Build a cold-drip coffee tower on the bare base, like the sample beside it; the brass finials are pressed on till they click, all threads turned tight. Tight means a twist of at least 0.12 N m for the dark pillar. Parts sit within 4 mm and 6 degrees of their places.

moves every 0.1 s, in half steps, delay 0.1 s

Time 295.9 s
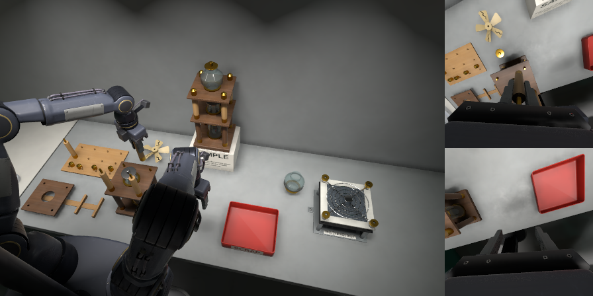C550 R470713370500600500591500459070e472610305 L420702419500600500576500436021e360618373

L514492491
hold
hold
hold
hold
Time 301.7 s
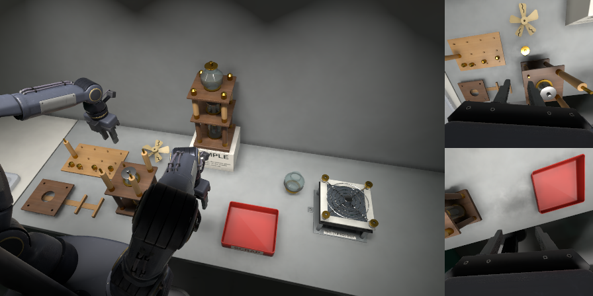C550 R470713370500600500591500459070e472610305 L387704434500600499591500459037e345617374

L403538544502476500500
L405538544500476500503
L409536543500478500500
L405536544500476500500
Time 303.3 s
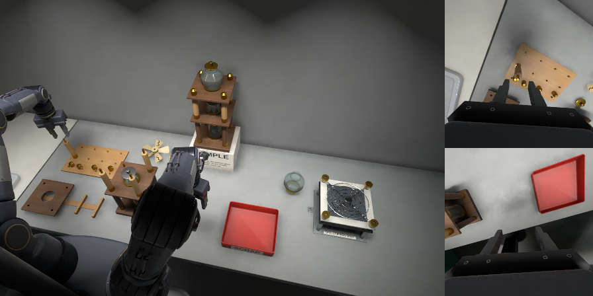C550 R470713370500600500591500459070e472610305 L316733468500600500598500518040e325642397

L502498498
hold
hold
hold
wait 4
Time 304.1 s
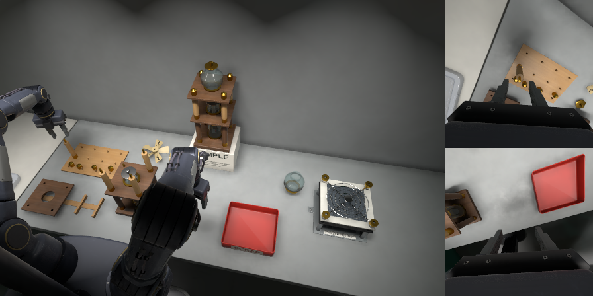C550 R470713370500600500591500459070e472610305 L316734468500600500598500519043e325642397

L503498497
hold
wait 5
L500512498
L500532498502500502500
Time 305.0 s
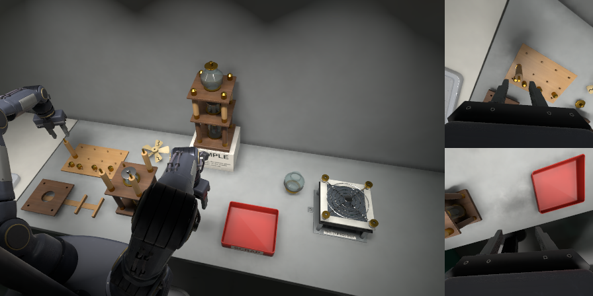C550 R470713370500600500591500459070e472610305 L316734468500600500598500519043e325642397

L502560498
L500576498
L500578498
L500562498
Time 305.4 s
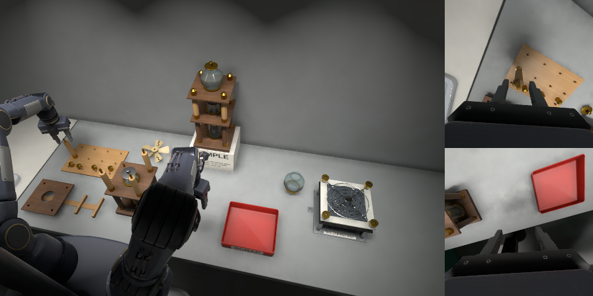C550 R470713370500600500591500459070e472610305 L316745468499600500598500519043e325647400

L502544498
L500526498
L500512498
hold
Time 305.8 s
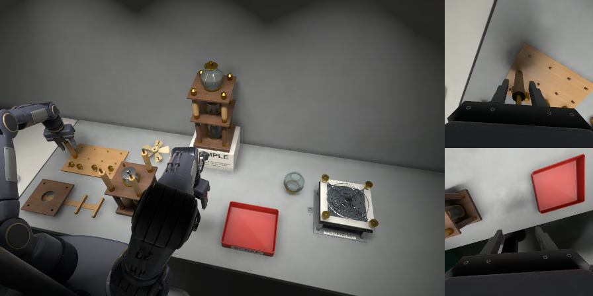C550 R470713370500600500591500459070e472610305 L316755468499600500598500519043e325652403

hold
L500496498500500500460
L500496498500500500460
L500498500500500500460
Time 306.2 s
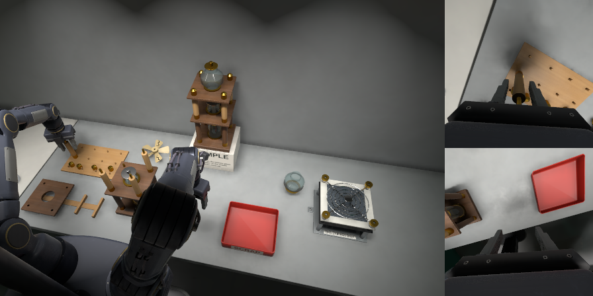C550 R470713370500600500591500459070e472610305 L316756468500600500598500519043e325653403

hold
L502498498500500500464
hold
hold
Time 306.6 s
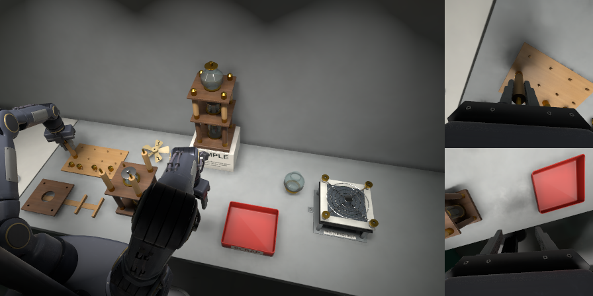C550 R470713370500600500591500459070e472610305 L316756468500600500598500519021e325653403

L500498498
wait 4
L500476498
L502452498
L503418495
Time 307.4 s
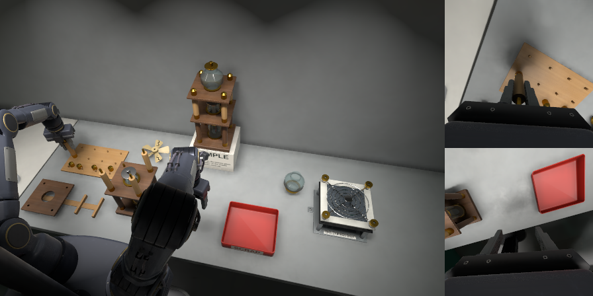C550 R470713370500600500591500459070e472610305 L316753468500600500598500519021e325652403

L512400491500502500500
L541408474500510500500
L572434457500518500500
L592448445500524500500
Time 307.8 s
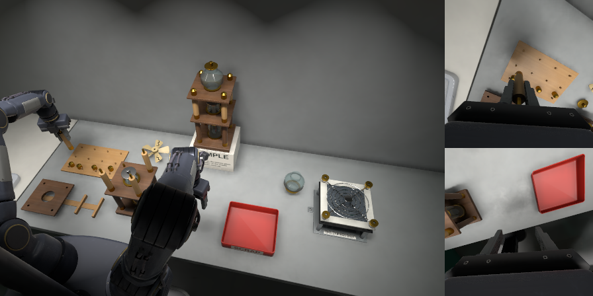C550 R470713370500600500591500459070e472610305 L322736465500600501599500515021e327641397

L594452444500524500500
L594454444498524500500
L594456444498524500500
L594456444500524500500
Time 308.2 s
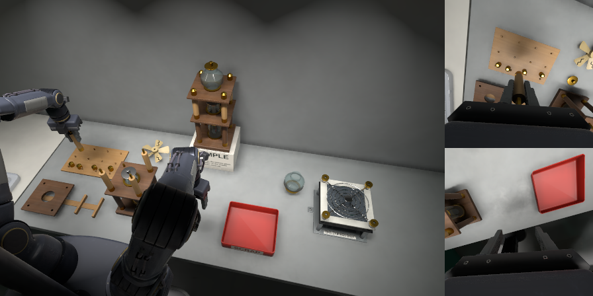C550 R470713370500600500591500459070e472610305 L341726454499600501600501498021e333629387

L592456445500524498500
L592454445500524498500
L594454444498524500500
L594454444498524500500
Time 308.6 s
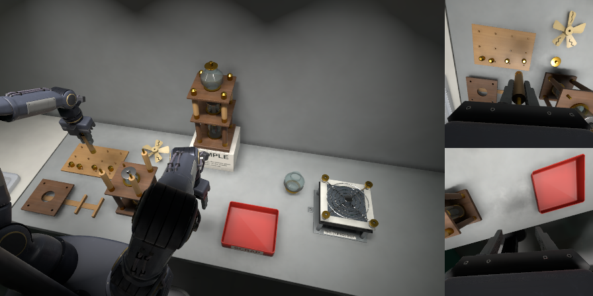C550 R470713370500600500591500459070e472610305 L360717443500600501598500480021e337621379

L596454444500524500500
L594454442500524500500
L590456445500522500500
L585460448500522498500
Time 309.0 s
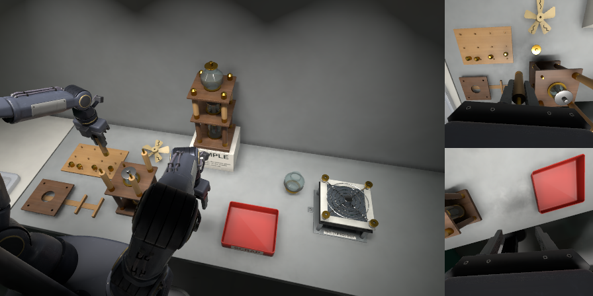C550 R470713370500600500591500459070e472610305 L380708432499600501593501464021e342616372

L576464454500520498500
L556472465500516500500
L536480478500510500500
L516490488
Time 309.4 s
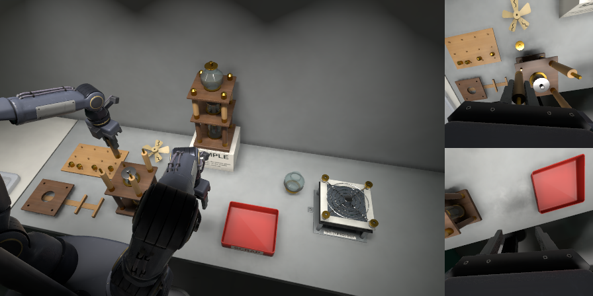C550 R470713370500600500591500459070e472610305 L394702424499600501588501452021e346614369

hold
hold
L498500498
hold
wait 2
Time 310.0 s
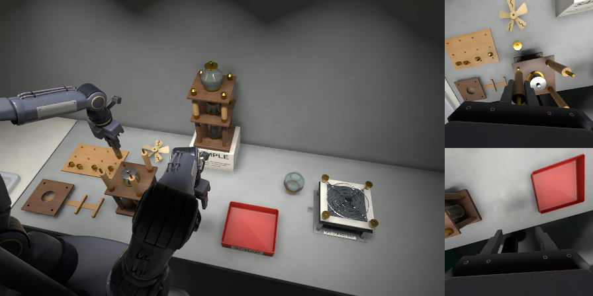C550 R470713370500600500591500459070e472610305 L396701423500600501588500452021e346614369

hold
L498498498
L496498499
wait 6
L500514500
L500532500
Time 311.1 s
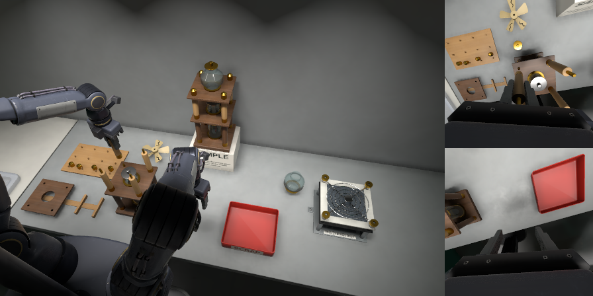C550 R470713370500600500591500459070e472610305 L395701423500600501588500452021e346614368

L500548500
L500552500
L498544500
L498530498
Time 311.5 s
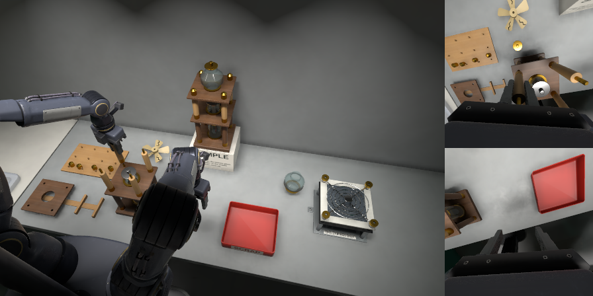C550 R470713370500600500591500459070e472610305 L396710423500600500587500452021e348616372

L498520498
L500516498
L500514498
L500512498
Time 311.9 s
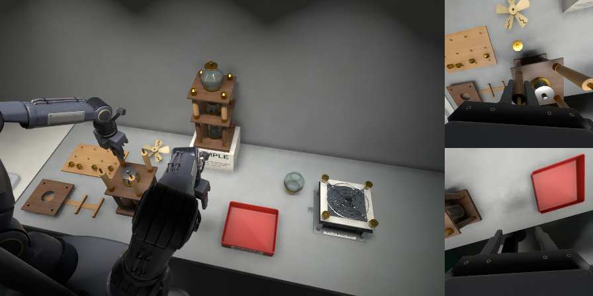C550 R470713370500600500591500459070e472610305 L396716424500600501588500452021e350617374

hold
hold
hold
L500498498
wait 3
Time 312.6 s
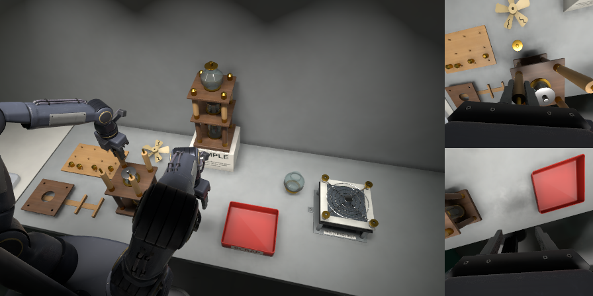C550 R470713370500600500591500459070e472610305 L396717423500600501588501452021e350618374

L498500498500500500513
hold
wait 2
L500498498
hold
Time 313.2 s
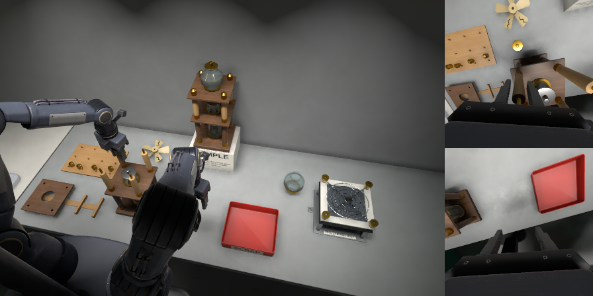C550 R470713370500600500591500459070e472610305 L396717424500600500588500452034e350618374

hold
hold
hold
L498482498
L498460498
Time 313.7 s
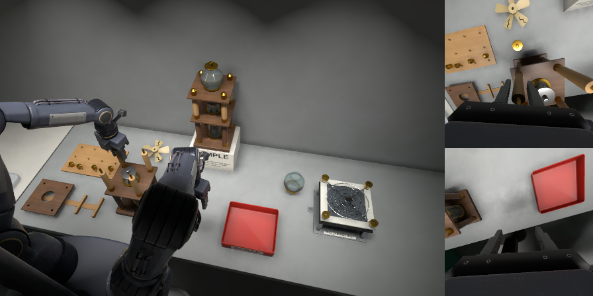C550 R470713370500600500591500459070e472610305 L396717424500600500588501452034e350618374

L498428498
L498406498
L500390500
L495400497500498500506
